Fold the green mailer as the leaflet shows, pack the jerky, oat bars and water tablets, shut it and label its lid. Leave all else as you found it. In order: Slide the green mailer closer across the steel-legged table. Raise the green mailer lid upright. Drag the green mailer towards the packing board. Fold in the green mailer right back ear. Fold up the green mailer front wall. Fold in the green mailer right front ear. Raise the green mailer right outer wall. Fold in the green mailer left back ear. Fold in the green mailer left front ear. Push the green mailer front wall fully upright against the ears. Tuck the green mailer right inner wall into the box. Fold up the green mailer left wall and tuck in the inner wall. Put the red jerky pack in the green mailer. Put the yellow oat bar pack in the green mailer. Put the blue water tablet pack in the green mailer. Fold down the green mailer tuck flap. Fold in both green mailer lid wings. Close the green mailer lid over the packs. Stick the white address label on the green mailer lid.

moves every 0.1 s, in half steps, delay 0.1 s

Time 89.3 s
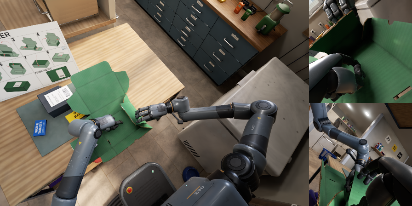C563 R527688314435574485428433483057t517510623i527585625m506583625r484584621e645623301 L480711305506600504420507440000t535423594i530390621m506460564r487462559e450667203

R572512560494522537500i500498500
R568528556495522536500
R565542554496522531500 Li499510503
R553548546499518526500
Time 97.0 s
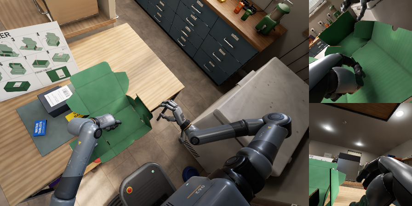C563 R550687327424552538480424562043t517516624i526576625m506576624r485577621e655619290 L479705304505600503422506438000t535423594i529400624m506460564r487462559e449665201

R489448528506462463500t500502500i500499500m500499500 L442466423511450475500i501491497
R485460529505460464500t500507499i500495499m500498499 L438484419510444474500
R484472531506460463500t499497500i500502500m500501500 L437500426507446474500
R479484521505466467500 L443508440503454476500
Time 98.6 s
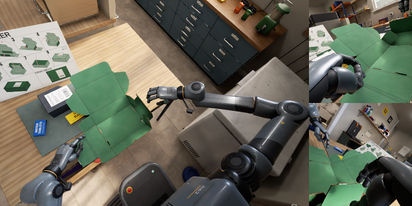C563 R534673330463593501407464510040t516519623i526575624m506575625r485576621e648606296 L447700273537588529507528404000t535423594i530390621m506460564r487462559e457665151

R453494472501476480500 L468506506496478478500
R443496468502472473500 L461508514495476472500
R435506465504472469500 L459516538495474464500
R431520458505468467500 L461524566494474452500
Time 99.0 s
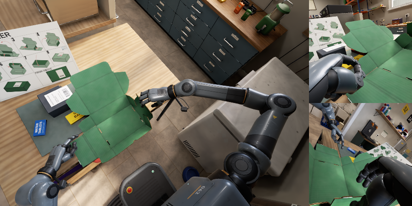C563 R525672325476597497403476495040t516519623i526575624m506575625r485576621e640608304 L442701274545583533524524406000t535423594i530390621m506460564r487462559e458667152

R424542453505466467500 L468522576493478454500
R423564451505466467500 L478520565493484462500
R436582458504468471500 L490512539497490479500
R451594465504474477500 L498504514
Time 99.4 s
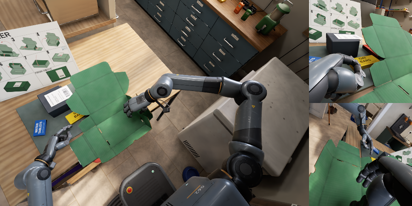C563 R508684314505600498406504468040t516519623i526575624m506575625r485576621e609614320 L435706290566565538545506411000t535423594i530390621m506460564r487462559e455672170

R470598479503484487500 L500498500500498500500
R488596492
R500580497
R501556498
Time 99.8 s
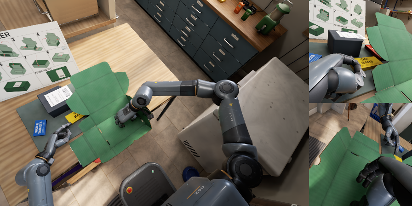C563 R503705310515599500410514458040t516519623i526575624m506575625r485576621e597624321 L435706291566564539547505412000t535423594i530390621m506460564r487462559e455672170

R500530500
R502522501501500498500
R503522503
Rm500505502
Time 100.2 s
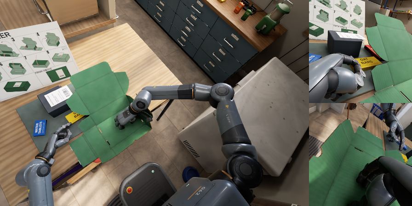C563 R502709310513599501410512458037t516519623i526572623m506571623r485576621e597626321 L435705290566564539547506412000t535423594i530390621m506460564r487462559e455672170

Ri500504502m500506502
Rm500507502
Ri500505502m500508502
R507522504i501506502m500508503
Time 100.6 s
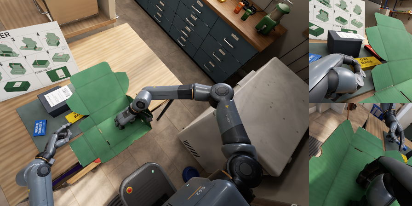C563 R502709310512599501410511458037t516519623i526572624m506572623r485575621e597626321 L435705290566564539547506412000t535423594i530390621m506460564r487462559e455672170

Rm500508503
Ri501507502m500508503 L495504506
hold
Ri501507501m500508502
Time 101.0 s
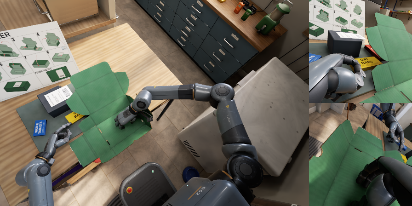C563 R503708310512599501410511458038t516519623i526573625m506574624r485575621e597626321 L435706291566564539547505412000t535423594i530390621m506460564r487462559e455672171

Ri501508500
Rm500509502
Ri501508501 L505506507497500503500
Ri501508501m500509503 L539514516487494515500
L574518522480492523500
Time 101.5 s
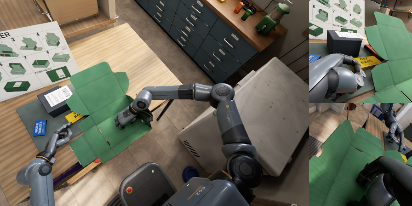C563 R503709310512599501410511458039t516519623i526573624m506574624r485575621e598626321 L439707292562569537548504412000t535423594i530390621m506460564r487462559e455672170

R505522504i501509501 L569508494501506508500
Rm500510503 L547498461522520490500
L542488452525528493500
R502522501i501508501 L554480465522528506500
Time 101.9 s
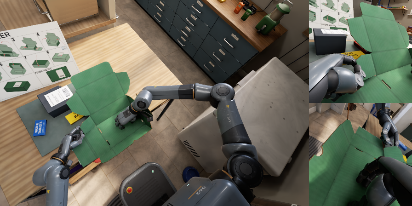C563 R503709310512599501410511458040t516519623i526574624m506575624r485575621e598626321 L452706286565567536538513408000t535423594i530389620m506460564r487462559e458672162

Rm500509504 L569484500517520514500
Ri501509501 L576496534515510519500i500502501
Rm500510504 L565516562514502523500
Ri501509501 L548530576513496527500
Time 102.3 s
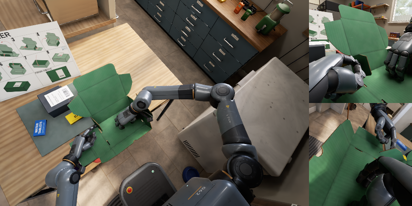C563 R503708310512599501410511458040t516519623i526575625m506574624r485575621e597626321 L467706291558572539527529408000t535423594i530390621m506460564r487462559e462676163

L525536569509494524500
L508536552505496515500
L498524527503498508500
Rm500511504 L492504501500498503500
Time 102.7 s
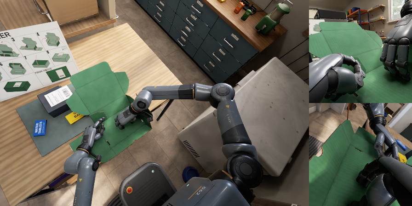C563 R503708310512599501410511458040t516519623i526575625m506574624r485575621e598626321 L470712302547576545525537411000t535423594i529391621m506460564r487462559e467681171

L482478463
L467458434
L440466435i500499499
L420482449501502498500e462450456
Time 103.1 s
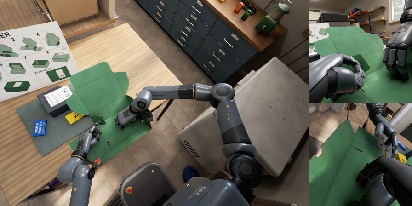C563 R503708310512599501410511458041t516519623i526577625m506575625r485575621e598626321 L463705290546577545525537411000t535423594i529391621m506460564r487462559e463675160

L438488443508504499500
Ri501506500m500512503 L474486424516508500500
L508488409526514504500e550494424
L527496399535520509500e594522428
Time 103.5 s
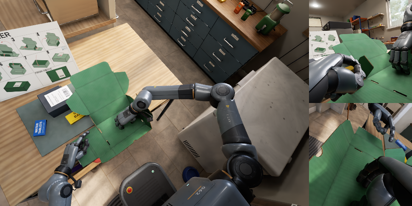C563 R503708310512599501410511458041t516519623i526577625m506574625r485575621e598626321 L457701274548571551519548415000t535423594i530390620m506460564r487462559e465669146

Ri500505501m500513503 L528514397538516523500e618532438
Ri500504501 L521532396538510539500
L521548406534506546500
Rm500513503 L527558423529502546500
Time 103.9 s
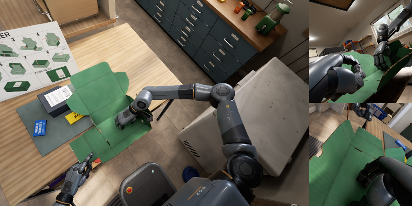C563 R503708310512599501410511458041t516519623i526577625m506574625r485575621e598626321 L462706252534566567496572431000t535423594i530390620m506460564r487462559e492674134

Ri500503500 L547568464518500534500
L560570504509502521500
Ri500502500m500514503 L533544532504504511500
Ri500503501 L499512552499508504500i500502501
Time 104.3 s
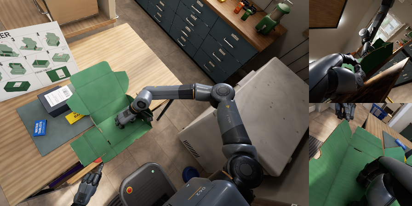C563 R503708311512599502410512459039t516519623i526575624m506573624r485575621e597626321 L470717248523562575482578441000t535423594i530386618m506460564r487462559e505678135

R504524498 L479486582489514504500i500502501e420516537
R506524500m500516503 L476472601482518505500e394510543
Rm500516504 L493466603481518507500i499507503e397504545
Ri500504501m500516504 L516468591481522510500i500503502
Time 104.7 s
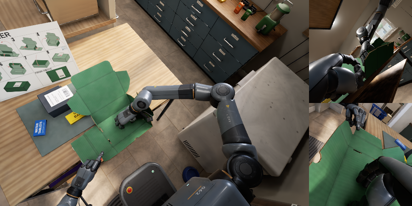C563 R503708311512599501410511459041t516519623i526576625m506575624r485575621e598625321 L468712266530567567472574438000t535423594i530388620m506460564r487462559e486681145

R503524500 L536478571480530514500i500502501
Ri500502500 L546490554477536520500
L541502538479544524500
R503524500 L529508525485550527500
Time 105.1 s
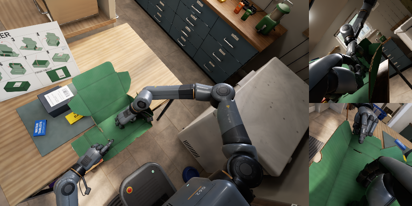C563 R503708311512599501410511459041t516519623i526576625m506575624r485575621e598626321 L477709278535581547445558440000t535423594i529390621m506460564r487462559e468679158

L520512517490546523500
Ri500502500 L515510513494538519500
L495498512496522510500
L468482506
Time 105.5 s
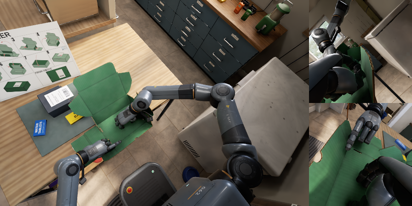C563 R503708311512599501410511459040t516519623i526576625m506575624r485575621e598626321 L479710280534588533423546455000t535423594i530390621m506460564r487462559e460676169

Ri500501500 L441470491
Rm500516503 L422466474
L422476456
Ri500501501m500517504 L437488448500498497500
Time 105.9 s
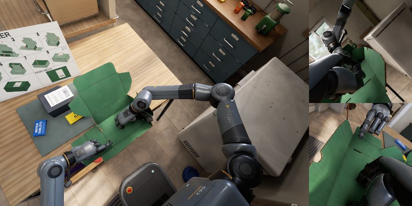C563 R503708310512599501410511459040t516519623i526575624m506574624r485575621e598626321 L465704274534588533423546455000t535423594i530390621m506460564r487462559e456672166

Rm500517504 L458492460499486492500
L474492478500472484500
Rm500518503 L489492482500460476500
L497494482498450469500e549506431
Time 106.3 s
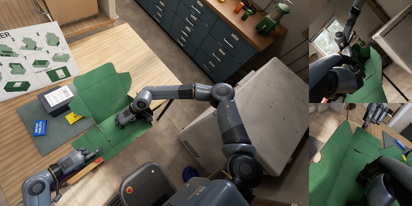C563 R503708311512599501410511459040t516519623i526575625m506574624r485575621e598626321 L459701267537584540439554442000t535423594i530390621m506460564r487462559e461672156

L502494486496446468500e556502430
L504492490496446468500e559502435
Ri500501500 L503488497495448466500e550496446
L496484507489452464500e531488458
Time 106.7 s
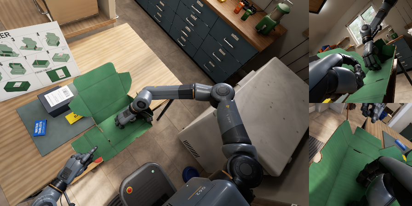C563 R503708311512599501410511459040t516519623i526575625m506575624r485575621e598626321 L460698264538576553483562423000t535423594i530390621m506460564r487462559e472671141

L479480524481462457500e491484489
L462480541477470451500
L447480552475478446500
L446480553478486449500
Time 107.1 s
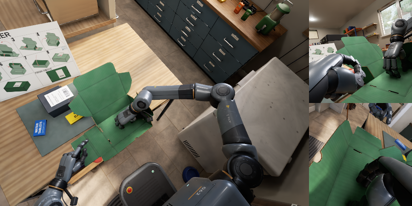C563 R503708311512599501410511459040t516519623i526575625m506575624r485575621e598625321 L454693271551569551522547415000t535423594i530390621m506460564r487462559e466668144

L464486535486492467500
hold
Rm500518504 L497502503
hold
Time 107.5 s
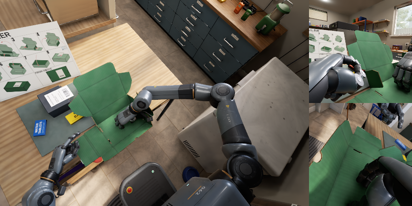C563 R503708311512599501410511459040t516519623i526576625m506575624r485575621e598626321 L450690275559564549531538413000t535423594i530390621m506460564r487462559e461667148

L498506499500500503500
Ri500500501 L512518474512504513500
Ri500500501 L530532444525506527500
Ri500501500 L543544421531508538500
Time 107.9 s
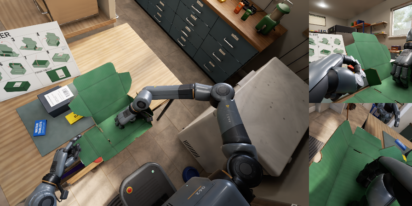C563 R503708311512599501410511459040t516519623i526575625m506575625r485575621e598625321 L453694269553565554524549416000t535423594i530390621m506460564r487462559e470670143

Ri500500499 L546554408534510546500
L545562409533510547500
L543568418530508545500
L537572439522506538500e587508488
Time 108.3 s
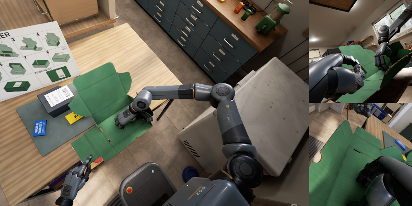C563 R503708310512599501410511459040t516519623i526575624m506575624r485575621e597625321 L463707250533565568498573431000t535423594i530390621m506460564r487462559e497676134

L534572461516504533500e562506499
Rm500518504 L541564493510502525500e546510508
L546548524505500515500
Rm500519504 L533520547
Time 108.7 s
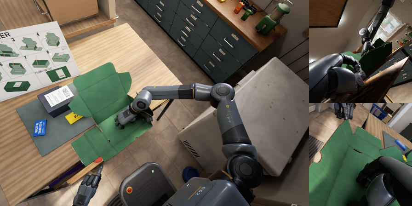C563 R503708310512599502410511459040t516519623i526575624m506575624r485575621e597625321 L471718246522564574483577438000t535423595i530390621m506460564r487462559e507677135

L510494562499504502500
L479470572494510500500
L460456582492514501500
L476458588489518504500
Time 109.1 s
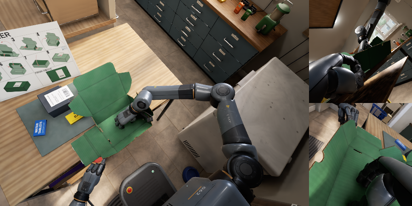C563 R503708310512599502410511459040t516519623i526575624m506575624r485575621e597625321 L471715259524566571478576438000t535423595i529391621m506460564r487462559e503681140

L506468590485520505500
L534478580481526510500i500498500
L548488560478536516500
L543498542480544523500
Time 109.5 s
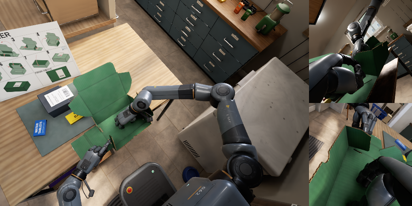C563 R503708310512599502410511459040t516519623i526575624m506575624r485575621e598625321 L476709278533577554458564435000t535423595i530390621m506460564r487462559e477682155

L530508529485548527500i500498499
Rm500519504 L524514518489548525500i500498499
L518512513493542520500
L499502510495524512500
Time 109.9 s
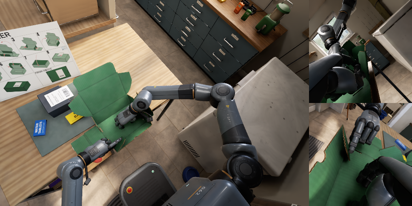C563 R503708310512599502410511459040t516519623i526575624m506575624r485575621e598625321 L482711281533588535427547451000t535423595i530388620m506460564r487462559e464679169

L476488506497508503500
L447472494i500501500
L423464478
L421474457i500502500
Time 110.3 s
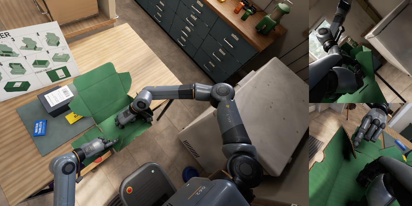C563 R503708310512599502410511459040t516519623i526575624m506575624r485575621e598625321 L472705279533588534425546453000t535423594i530388620m506460564r487462559e460676170

L431486442501498498500
L453490454501488493500i500501501
Rm500520504 L474490475499476486500
L489492482500462476500e535504445
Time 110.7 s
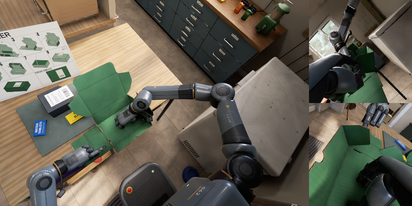C563 R503708310512599502410511459040t516519623i526575624m506575624r485575621e598625321 L462702269534586537432550446000t535423594i530389621m506460564r487462559e461674160

L497494482499452470500
L502494483499446467500
L505492488498446466500
L504488495495446466500
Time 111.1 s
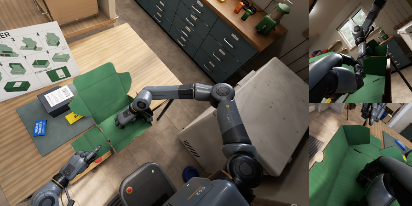C563 R503708310512599502410511459040t516519623i526575624m506575624r485575621e598625321 L462700266536579549465560428000t535423594i530390621m506460564r487462559e470675149

L500484506491450465500
L482482521484460457500
Rm500519504 L461480538480470450500
R503524500 L447478552478478446500
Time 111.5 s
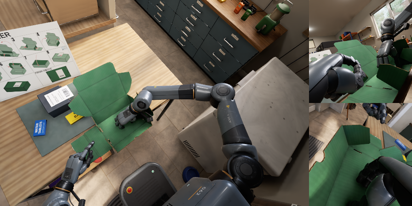C563 R503708311512599502410511459040t516519623i526575624m506575624r485575621e597625321 L460694269543572554514554417000t535423594i530390621m506460564r487462559e476674142

L444480552478484446500
L464488535485490466500
L484496515493496486500
hold
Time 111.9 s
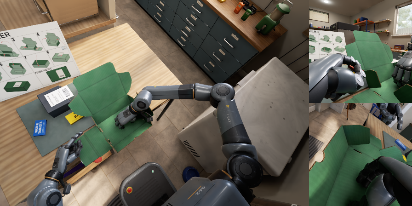C563 R503708311512599502410511459040t516519623i526575624m506575624r485575621e598625321 L452691277557564551533538414000t535423595i530390621m506460564r487462559e468674150

hold
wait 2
Lt500508510i500497498m500500505r500500501
Lt497537529i501490494m500491528r500500516
Lt488585527i501487491m500461548r499480546
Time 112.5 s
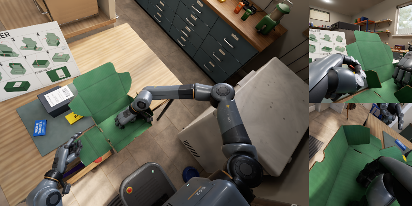C563 R503708311512599502410511459040t516519623i526575624m506575624r485575621e598625321 L452691276557564551533538414000t535427600i530388620m506460567r487462560e468674150

Lt484601503i502485489m500425541r495434552
Lt485572491i501492493m500417515r493414530
Lt491539483i501493494
Lt496518487r497468491
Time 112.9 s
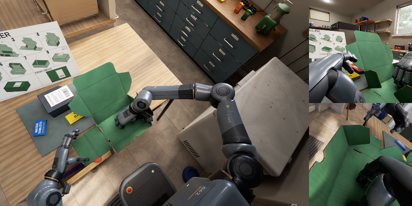C563 R503708311512599502410511459040t516519623i526575624m506575624r485575621e598625321 L452691276557564551533539414096t520522618i531374609m506383614r482394615e468674150

Rm500518504 Lt498511491r499487494
Lt499505495r499491495
hold
L499500507500500497500t500498500i500503502m500502502r500499500
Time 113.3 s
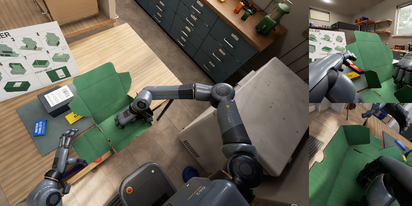C563 R503708311512599502410511459040t516519623i526575624m506575624r485575621e598625321 L452691276557564551533539414096t517536607i532370607m506369608r480370605e468674150

R503522500 L514488523497498482500t500496503m500501501r500502501
R503520500 L531476543497494463500t500498501m500502502
L542464558497492449500
L547458565495492442500
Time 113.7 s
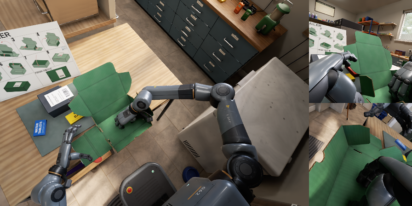C563 R503708311512599502410511459040t516519623i526575624m506575624r485575621e598625321 L459685284569550552544527415096t517534608i531373609m506371610r480372606e467676155

L547454570496492438500
L546456569496492438500
L539470555497492452500
L532488536498494469500
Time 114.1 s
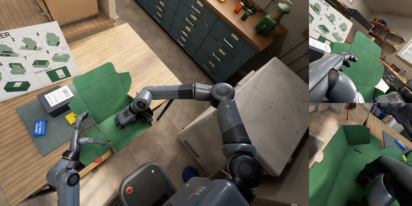C563 R503708311512599502410511459040t516519623i526575624m506575624r485575621e597625321 L470675298581518555556503417096t517533609i531373609m506372610r480372606e469681165

L527520518498498485500
L523548504497498495500
L522552490
L523538480
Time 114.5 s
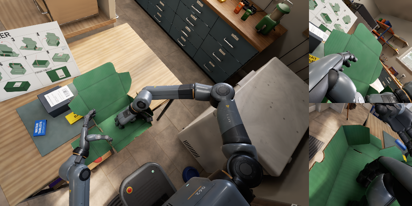C563 R503708311512599502410512459040t516519623i526575624m506575624r485575621e597625321 L476681299581513556557497418096t517533609i531373609m506372610r480372606e473684165

L525524474
L523516470
L525524469r500500501
L522532472498504499500t499500500i500501501m500501501r500501502
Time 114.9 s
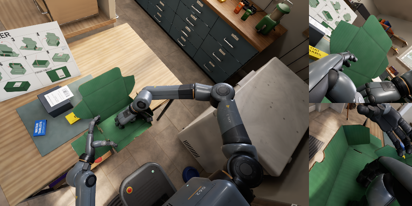C563 R503708311512599502410512459040t516519623i526575624m506575624r485575621e597625321 L482684292581514557558499418096t517533609i531373609m506372610r480372606e478683157

L507536477504512501500
Rm500517504 L490536484510518506500
L484540488519522514500
L486546488527522518500t500501499i500499499m500499499r500497497
